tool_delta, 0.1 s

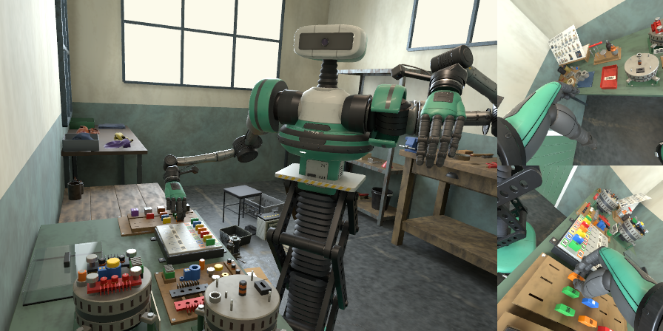R -238 510 1256, 3 100 -8, 42 -8 -90, 2, tips 15 38 123, 24 55 125, 7 55 125, -10 41 64, -21 39 58. L 370 115 690, 0 100 0, 49 0 87, 96, tips 15 12 123, 21 -106 124, 4 -106 125, -13 -107 122, -28 -104 102. Base. Camera 554, 1 22 97, 100 -6 0

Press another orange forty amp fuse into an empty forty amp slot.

R500501489500500500498t508547468i494475486m498477485r500500497l501500498 L500500500 B500500500
